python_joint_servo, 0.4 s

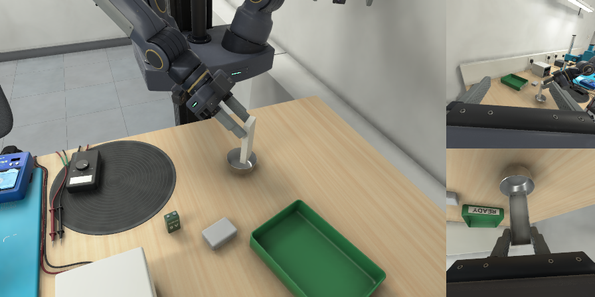R joints 29 37 35 113 136 3 -11, 550 -94 127, 60 55 -59, -68 73 0, 37. L joints 29 -9 -4 136 89 63 38, 400 214 315, 78 -62 -7, -62 -78 -3, 110. Torso joints 440. Camera 990 -334 534, -66 29 -69, 37 93 3
right.servo_j([0.498, 0.643, 0.616, 1.980, 2.375, 0.046, -0.199])
right.gripper.move(0.037)
left.servo_j([0.499, -0.157, -0.070, 2.372, 1.554, 1.094, 0.670])
left.gripper.move(0.110)
torso.move(0.440)

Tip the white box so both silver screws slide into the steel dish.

right.servo_j([0.407, 0.646, 0.377, 2.168, 2.548, 0.574, -0.336])
right.gripper.move(0.032)
left.servo_j([0.500, -0.154, -0.071, 2.373, 1.555, 1.094, 0.666])
torso.move(0.441)
